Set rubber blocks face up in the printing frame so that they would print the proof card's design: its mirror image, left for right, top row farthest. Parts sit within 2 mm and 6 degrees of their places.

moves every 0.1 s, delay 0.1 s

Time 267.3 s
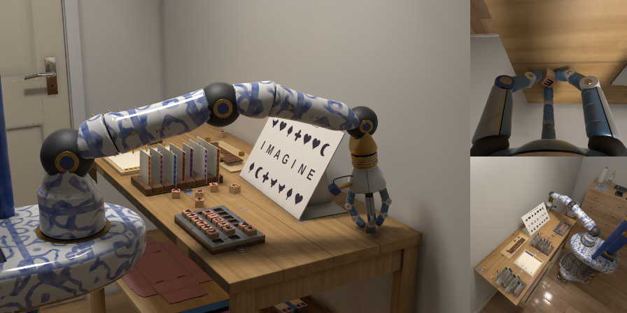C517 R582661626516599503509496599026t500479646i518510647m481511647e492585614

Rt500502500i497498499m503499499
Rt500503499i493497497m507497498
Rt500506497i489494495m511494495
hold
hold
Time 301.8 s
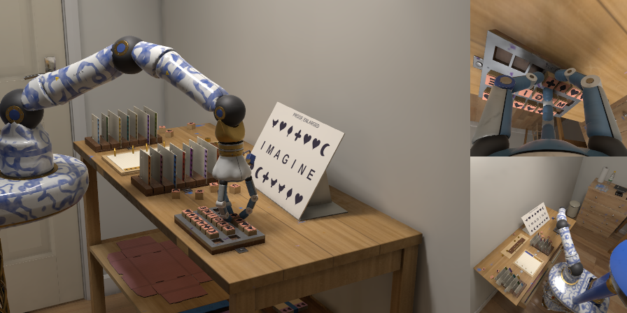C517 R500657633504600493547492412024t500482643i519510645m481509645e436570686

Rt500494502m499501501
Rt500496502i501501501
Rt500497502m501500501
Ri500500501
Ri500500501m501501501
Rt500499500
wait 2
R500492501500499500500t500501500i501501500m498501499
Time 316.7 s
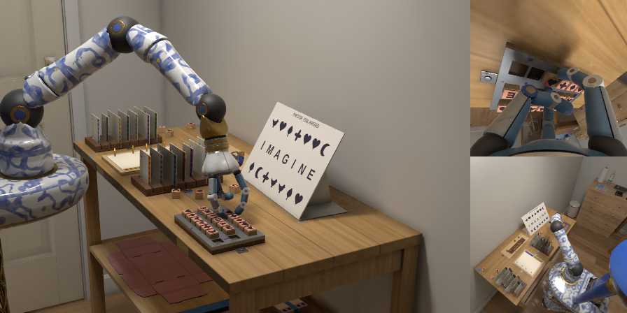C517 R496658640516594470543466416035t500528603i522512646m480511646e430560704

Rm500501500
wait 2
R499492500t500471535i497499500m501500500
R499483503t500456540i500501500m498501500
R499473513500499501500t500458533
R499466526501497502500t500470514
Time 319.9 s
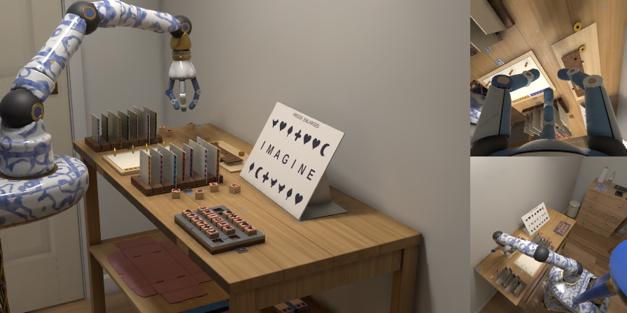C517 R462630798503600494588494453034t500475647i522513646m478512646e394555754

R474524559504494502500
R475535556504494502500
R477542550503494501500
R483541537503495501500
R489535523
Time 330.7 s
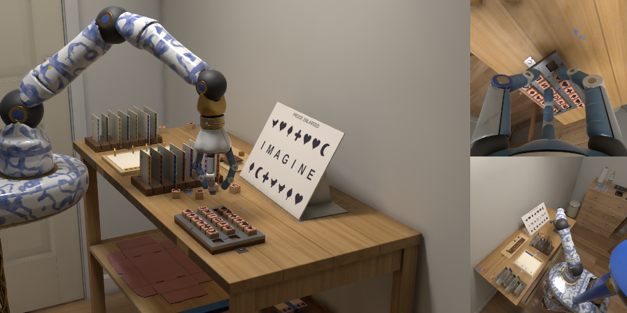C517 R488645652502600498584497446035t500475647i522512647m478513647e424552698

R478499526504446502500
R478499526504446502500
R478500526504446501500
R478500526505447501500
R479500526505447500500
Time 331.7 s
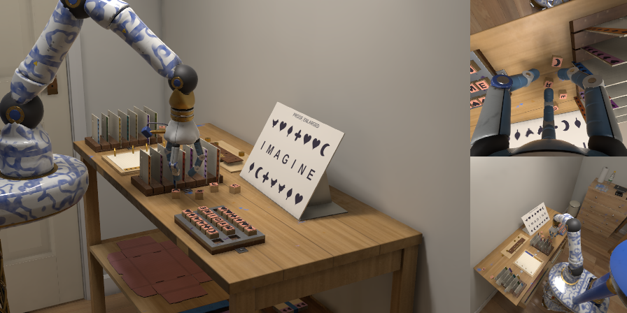C517 R466647680495599509523492597035t500475647i522512647m478513647e406536693

R494519507503485499500
R497512503501494499500
R499505501
R500502500500500500500
R500500500
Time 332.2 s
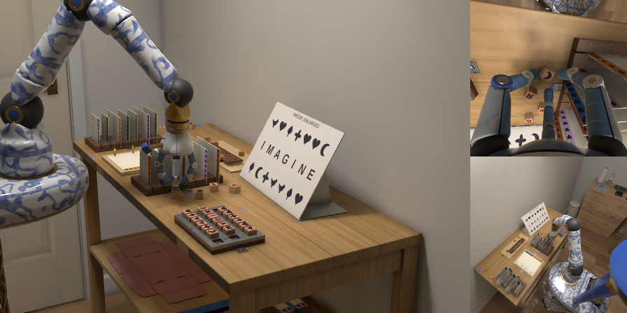C517 R463655684494599511495489599035t500475647i522512647m478513647e408538692

hold
hold
hold
R500501500
R500503500e503502504
R500505500500501500500
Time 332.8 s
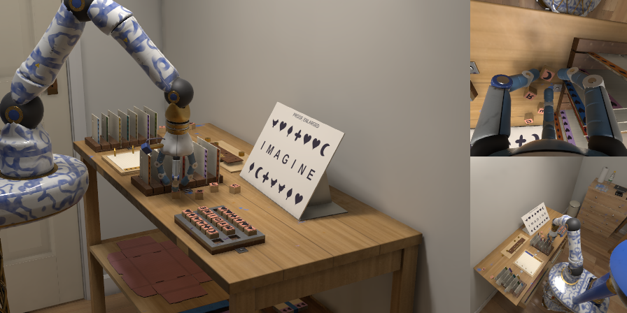C517 R463655684494599511496488599035t500475647i522512647m478513647e408538692

R501506500
R500506500
R500506500
R500505501
R500505500
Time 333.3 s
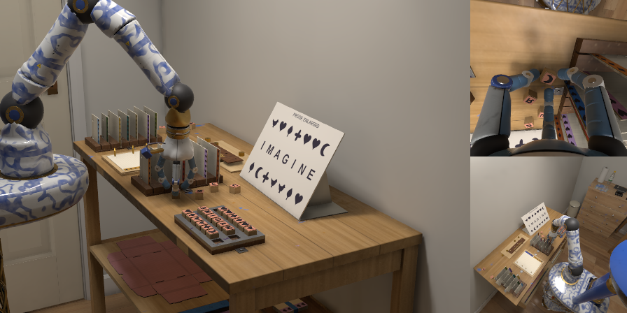C517 R463658684494599511496488599035t500475647i522512647m478513647e410539692

R500506500
R500505500
R500503500
R500501500
hold
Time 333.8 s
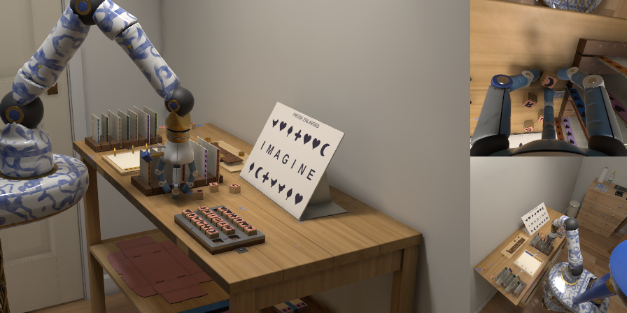C517 R463661684494599511496488599035t500475647i522512647m478513647e411540692

hold
Rt500504500i496498500m504497500
Rt500505500i495498500
Rt500505500m505497500
Rt500505500i495498500m505497500
Rt500502499i497498498m504498498
Rt500504498i493496496m507496496
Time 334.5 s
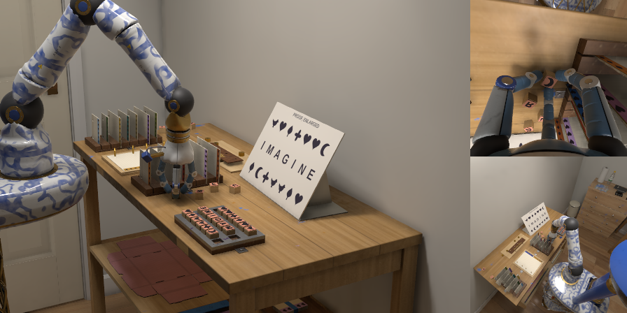C517 R463661684494599511496488599025t500480647i518510647m482510647e411540692

Rt500506496i489494494m511494494
Rt500506497m510495495
Ri490496496
Rm510498496
Rt500502500i490498496m511498496
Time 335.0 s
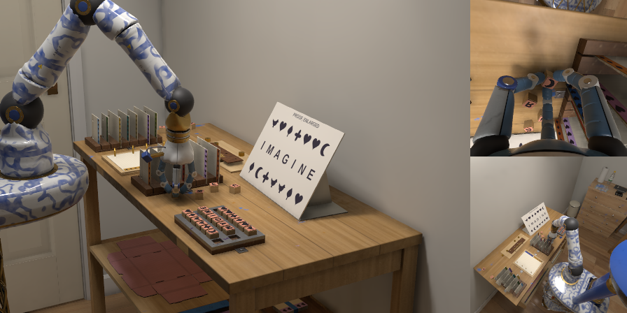C517 R463661684494599511496488599018t500485644i517507645m483507645e411540692

R500498500500501500500
R500493499500502500500i489498496m511498496
R500484495499507501500t500502499
R500473488498517501500
R501468480497529501500
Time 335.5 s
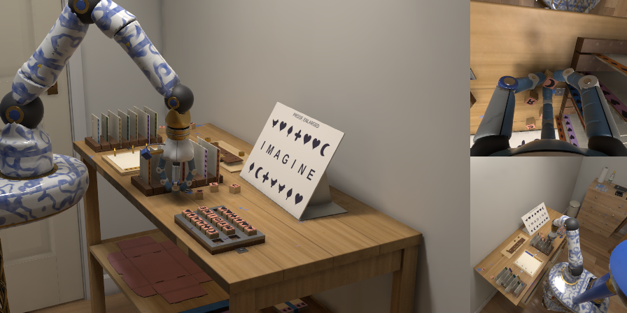C517 R463658683494599511501489599018t500485645i517507645m484507646e410539692

R502476473495540501500m511499495
R505487469495548501500
R508495469495552501500t500501499i488498495m512499495
R510498471495553500500
R513500474495553499500
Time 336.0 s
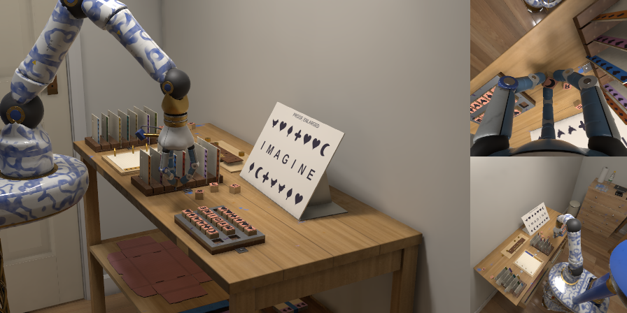C517 R465647670499600507567496574018t500485644i517508646m484508645e406536694

R516500476496553498500t500501500
R520500478497553497500i488499495
R523500481498554496500
R525500484498553495500e519515514
R528501487499553495500m511499496
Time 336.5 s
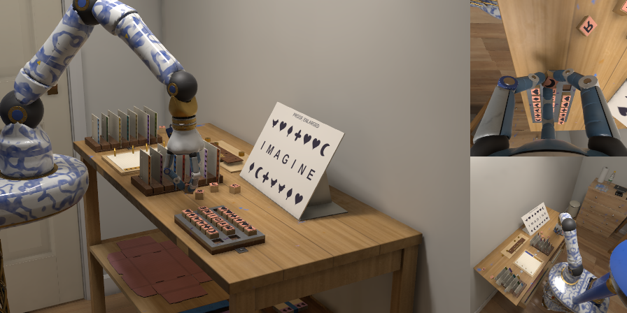C517 R474647657505600499599495487018t500485644i517508646m484508645e413541697

R530503490500551494500
R529508491500547494500
R524515494500537495500t500500499i487499495m512499495
R517518498500525496500
R509514499500513497500t500499500i488499495
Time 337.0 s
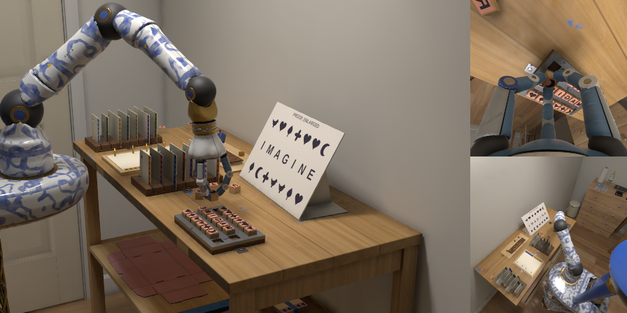C517 R488651651510599492555488417018t500485644i516508646m484508646e425552702

R503508499t500503500i491496496m510496496
R500504500
Rt500503499
Ri490497496
hold
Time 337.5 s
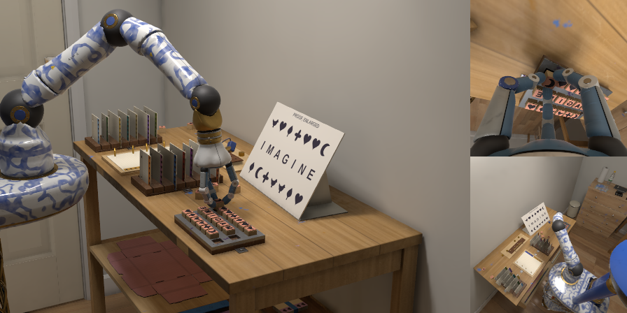C517 R490655651511599491545487411018t500486645i517507646m484507646e427555703

hold
R500501499499499502500
R501502499498498503500
R501504500499498503500
R500504500
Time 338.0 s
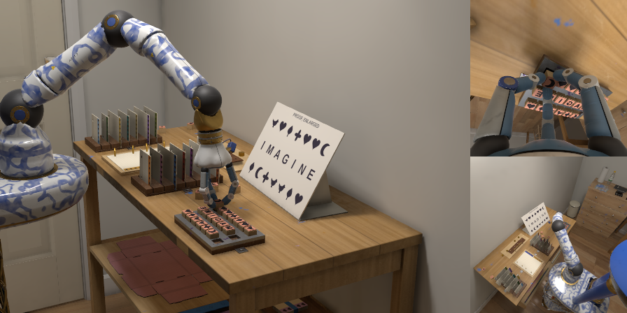C517 R491655651510599490546487412018t500486644i517507646m484507646e428556703

R500504500m510497496
R500503500i489498496
Rm510498496
hold
hold
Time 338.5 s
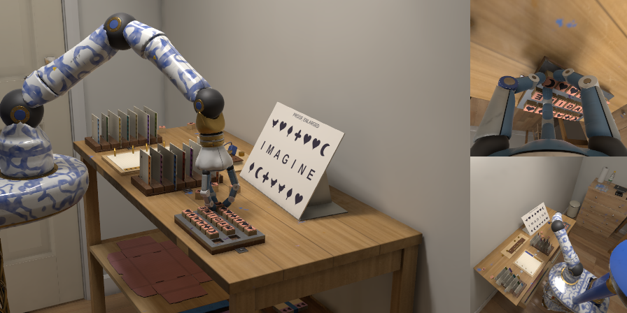C517 R491657651508599490547488413018t500486644i517508646m483507646e429558703

Rt500497499i502501499m498501499
hold
Rt500497499i503501499m498502499
Rt500495501i503502500m498502500
Rt500495501i504503500m496502500
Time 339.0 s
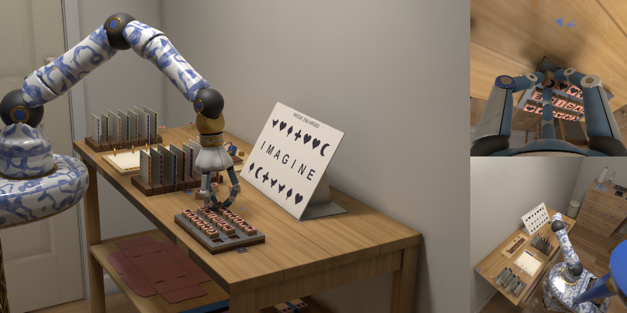C517 R491657651508599490547487413023t500483643i519509645m481508645e429558703

Ri502502501m498502501
Rt500497501
hold
Rt500499501
Rm499500501
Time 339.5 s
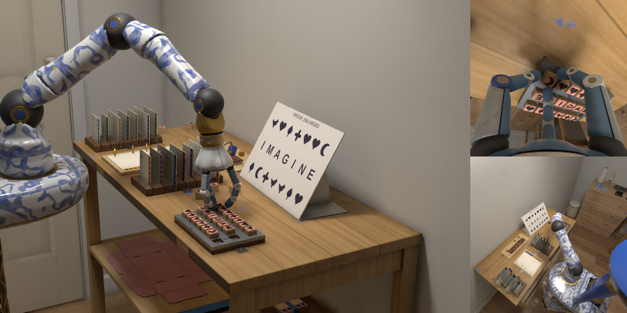C517 R491657651508599490547487413031t500477645i522511646m480510645e429558703

Rm499499501
hold
R500499500t500498501i500502501m498503501
R500492500m497504501
R500485501500499500500t500498501m497504501
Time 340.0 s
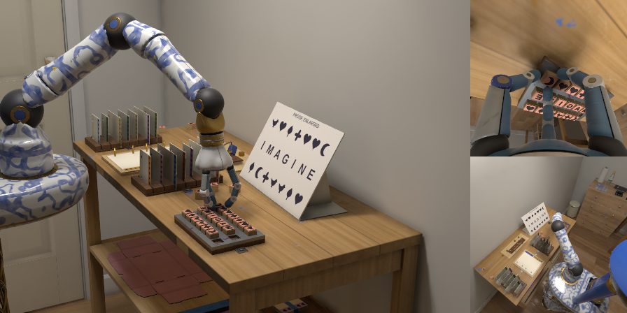C517 R491657651508599490547488413032t500476646i522512646m479511646e429558703

R499482507500495500500m499501500
R498482515500490501500
R497480530499481502500
R496478543499472503500
R495475553499465504500
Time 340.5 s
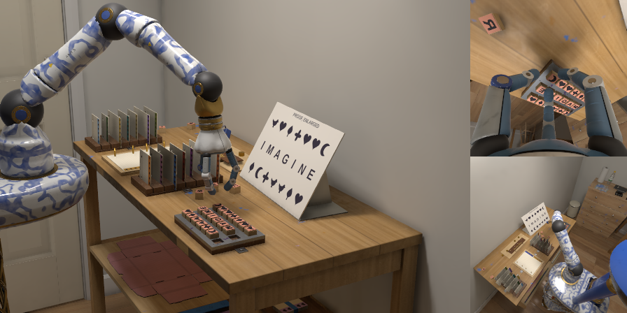C517 R490647660509599491564487424035t500475646i522513647m478513647e424552706

R494473557499462504500
R493475560499461504500e474482516
R493477562499460503500e476485515
R493481563499459503500
R492484562499460504500
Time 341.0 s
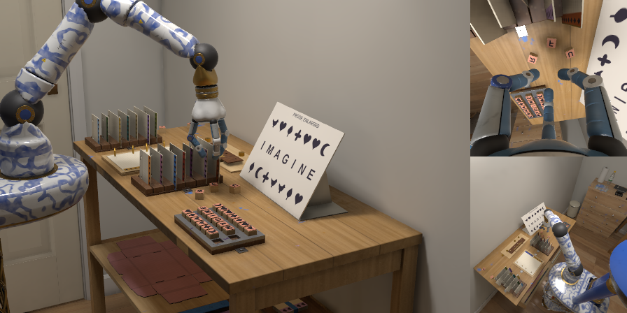C517 R487634690509599494598490484035t500475646i522513647m478513647e410541714

R491488563499460503500
R491491565500459503500
R491495565500459503500
R491498564499459502500
R490501565499460501500
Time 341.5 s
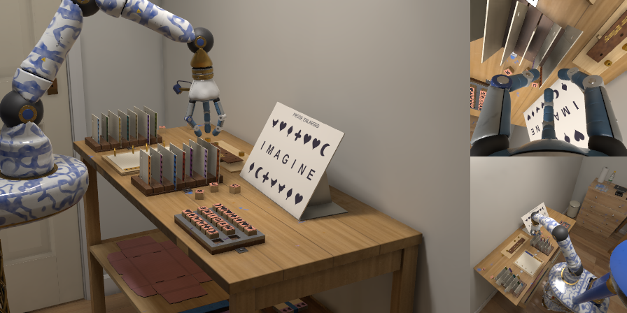C517 R483629724507600497584496555035t500475646i522513647m478513647e403538719

R489502564500460501500
R489504564500460502500
R488506564500460501500
R487507564500461501500
R487507564500461500500e504514522
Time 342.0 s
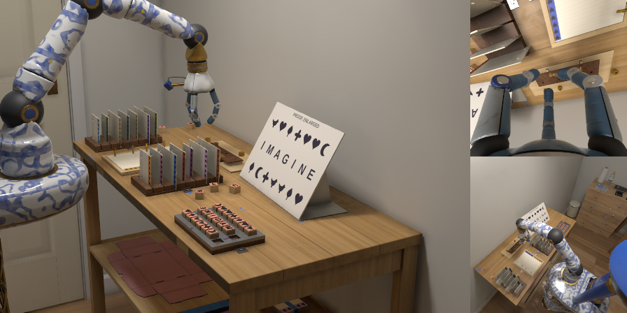C517 R478631758506600500526498597035t500475646i522513647m478513647e403541727

R487509564500460500500e505516524
R485510563500460500500e506518523
R484510562501461500500e507520523
R483511562501461499500
R482512562501461499500
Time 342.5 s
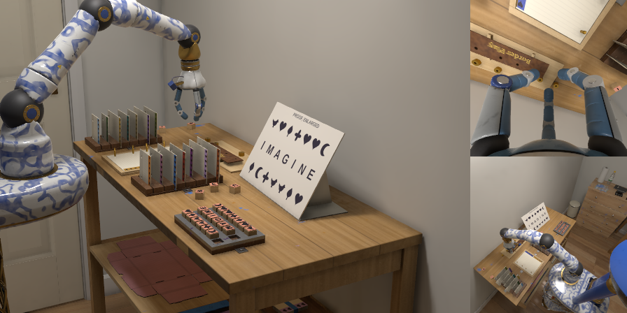C517 R471636792504600503456499590035t500475646i522513647m478513647e407550739

R479512561501461499500
R476513559501461498500
R472513557501462497500
R468514556501462497500
R465516553501463498500
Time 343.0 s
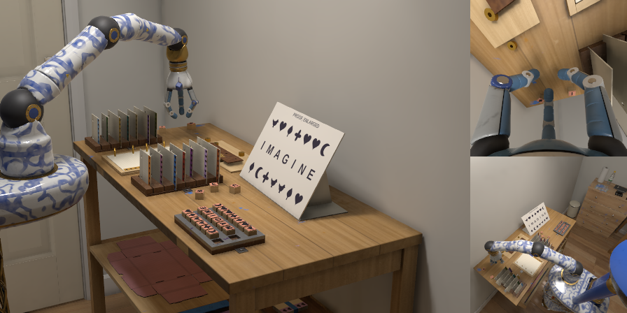C517 R459643823504600506408502540035t500475646i522513647m478513647e408565753

R463518548501465498500
R464520542501469497500
R473519530501478498500
R484517517501487499500
R493511507
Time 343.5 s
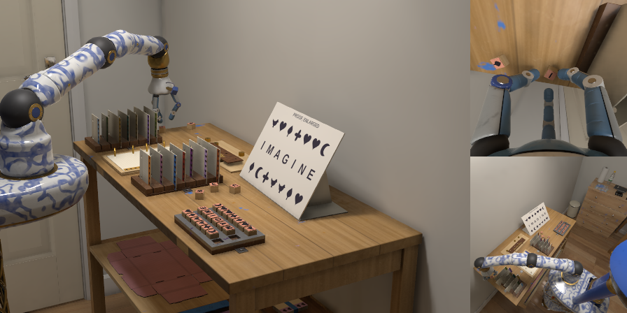C517 R442652844504600508401505488035t500475646i522513647m478513647e402582767

R498505502501499499500
hold
hold
hold
R500501500
R500503500500499500500
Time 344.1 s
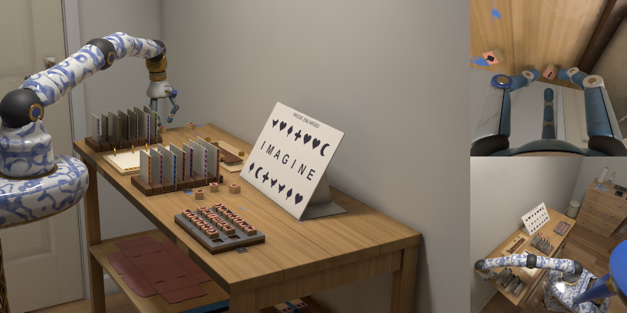C517 R441655845505599509401506485035t500475646i522513647m478513647e402583768

R501505500
R501505499
R500506499
R500506500501499500500
R500506500
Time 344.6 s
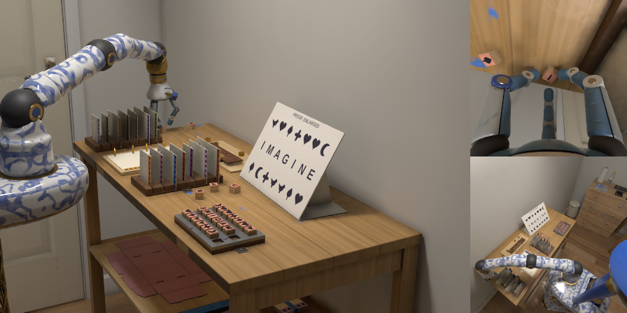C517 R441657845505599509401506485035t500475646i522513647m478513647e402584768

R500505500
R500505500
R500504500
R501503500
R500502500
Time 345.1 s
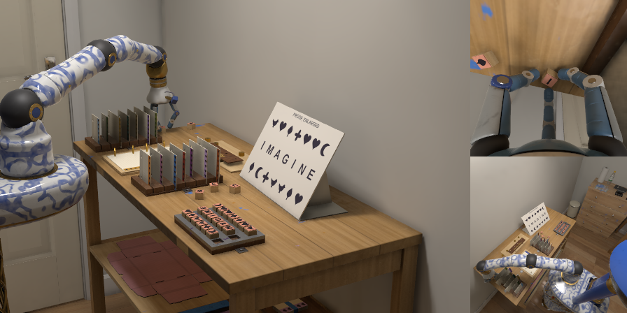C517 R441660845505599510402506484035t500475646i522513647m478513647e402584767

R500501500
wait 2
Rt500501500i499499500m501499500
Rt500505500i495497500m504497500
hold
Rt500505500i495497500m504498500
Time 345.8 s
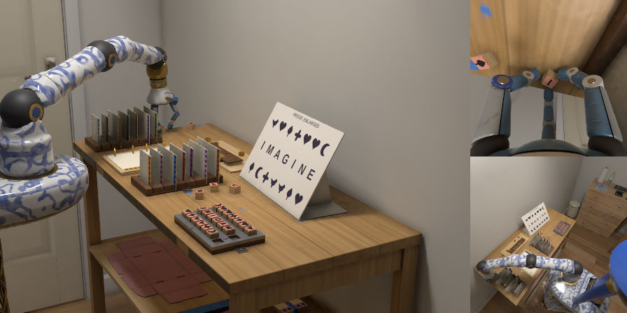C517 R442660845505599510402506484032t500476646i521512647m479512647e402585768

Rt500504500i496498500m505498500
Rt500502499i496498498m504498498
Rt500504498i493496496m507496496
Rt500506497i489494494m511494494
Rm510495495
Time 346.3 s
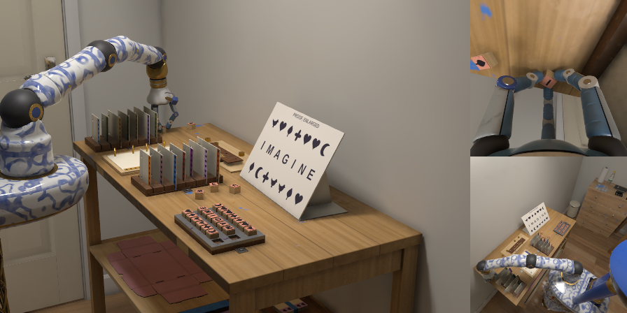C517 R442660845505599510402506484022t500482646i517509646m482509646e402585768

Rm510496496
Rt500503498i490497495
Rm510498496
hold
Ri490497496
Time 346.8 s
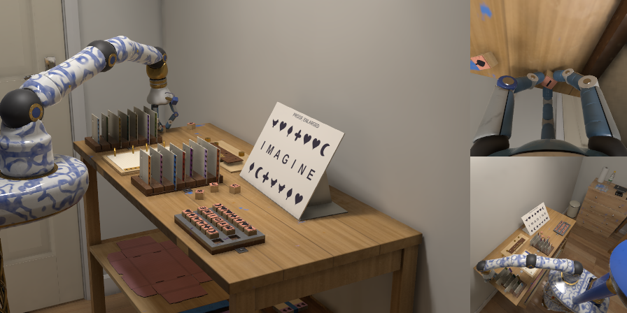C517 R442660845505599510402506484019t500484645i516507645m483508645e402585768

R500496499
R501492498
R507479492499501500500
R516465483499503501500i489498496
R527455470500506501500
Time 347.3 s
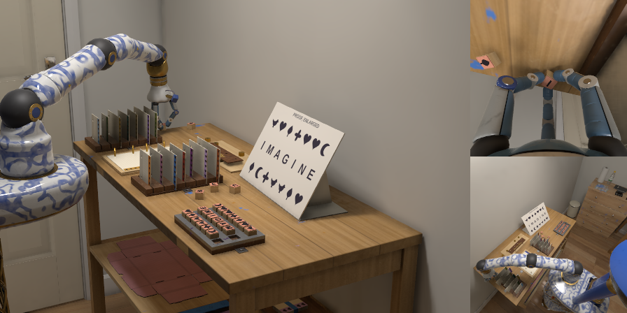C517 R443657844505599509401506484019t500484644i517508646m483508645e403582767

R536454458500508501500t500503499
R541462450499508501500
R542475447498509501500i489497495
R541488446498509501500
R540495445499509501500m511498496e512482473
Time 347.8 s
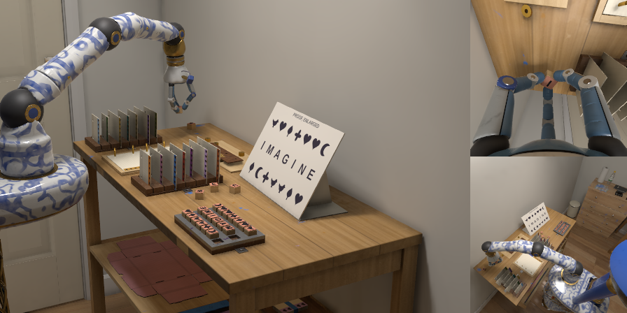C517 R460637822505600508400505497019t500484644i516508646m483508645e410565752

R537499445499509501500
R536499445498509500500
R534500444498509500500
R532500444499509500500
R530499444499510501500t500502499i489498495
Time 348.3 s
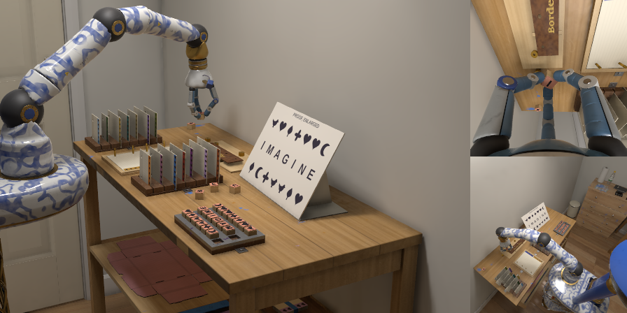C517 R479636793505600506401504513019t500484644i516508646m483508646e415557738

R529499444499509501500
R527500443499509500500m511498495
R525500442499509500500
R524500442498509500500
R522500442498509500500
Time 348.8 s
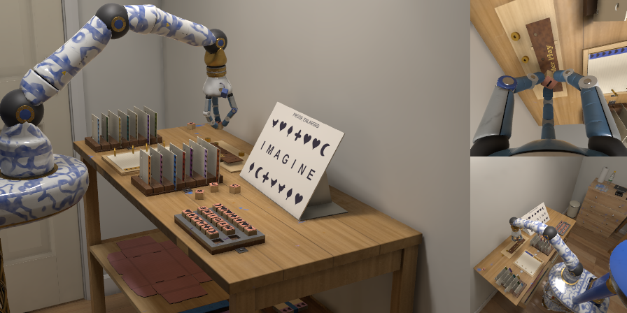C517 R493636763505600504405504530019t500484644i516508646m483508645e420554724

R520499441499509500500i488498495
R518499441499510500500
R517500440499510500500
R515500440499509500500
R513500439499509500500m512498495
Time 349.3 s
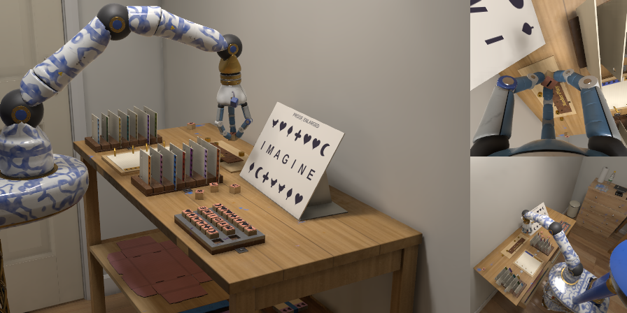C517 R503636732505600501411504545019t500484644i516508646m483508645e423553711

R512500439499509500500e505502480
R510500439499509500500e505503481
R508499438499509500500
R506499436499509500500
R505500437499509500500
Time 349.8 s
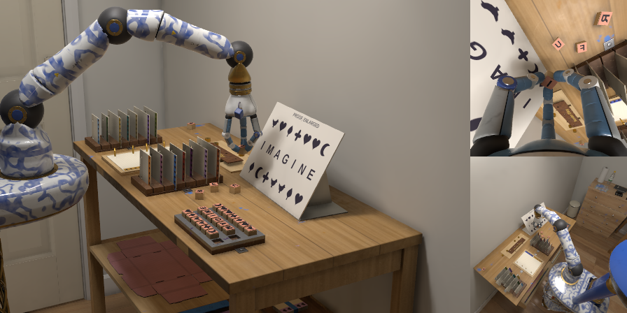C517 R508636700505600500420504559019t500484644i516508646m483508645e426554700

R503500437499509499500m512499495
R501500436499509499500
R500499436499510500500
R498500436499510500500t500501500
R497500435498509499500
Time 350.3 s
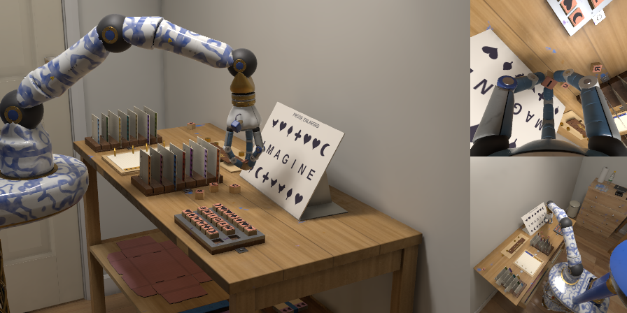C517 R509636666505600498431505572019t500484644i516508646m483509645e428557686

R494500434498509499500
R493503433499509499500
R491508433499509500500
R490517435499509499500
R489527439499508499500
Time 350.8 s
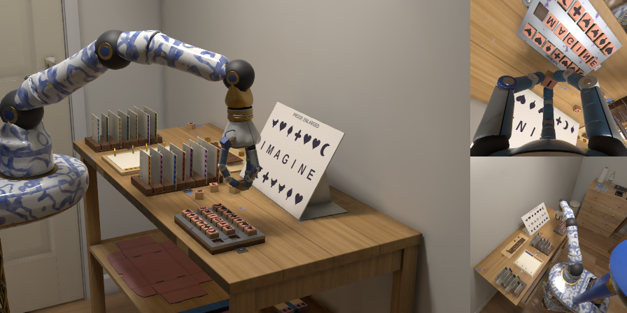C517 R505637631505600495443507582020t500484645i516508646m483509645e429566670

R491533451499507499500
R493534466499505499500
R496525482i488499495
R499515493
hold
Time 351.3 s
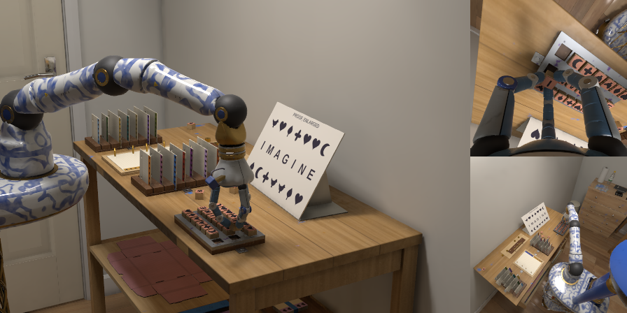C517 R500652609506600494452508588020t500484645i516508646m483509645e430578658

R500502500
hold
hold
hold
hold
R500500501500500501500
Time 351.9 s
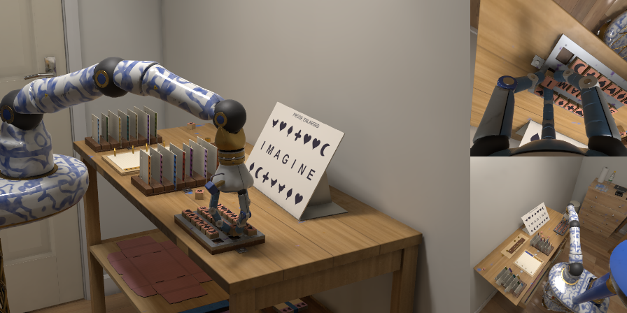C517 R500654609506600493452509588020t500484645i516509646m483509645e430578658

R499502501501501502500
R499503501502501502500
R499505500
R500504500
R500504500
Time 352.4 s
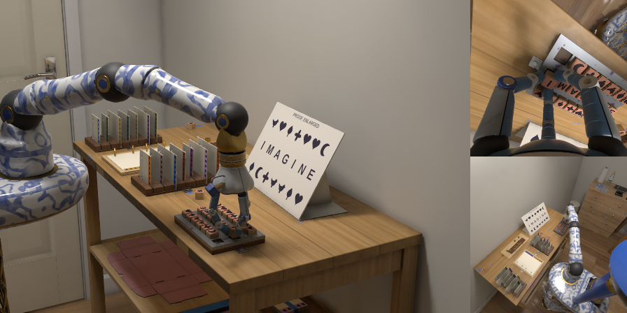C517 R500655609504600495453506588020t500484645i516509646m483509645e431581657

R500503500
hold
hold
Rt500496500i497500499m503500499
Rt500497499i502501499m498501499
Rt500497499
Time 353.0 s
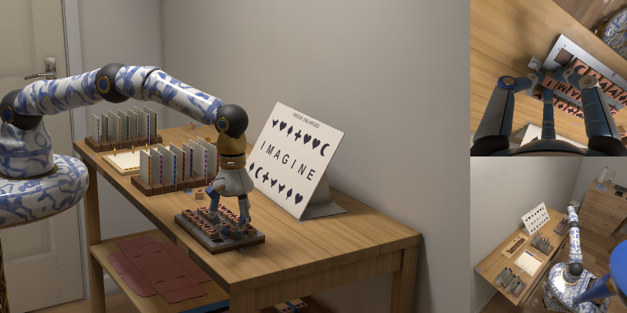C517 R500656609504600495453506588021t500483645i517509646m483509645e431582657

Rt500496500i502502500m498502500
Rt500495501i503503500m497503500
Rt500497501i502502501m498502501
Rt500497501i501500501m499500501
Rt500498501m501499501
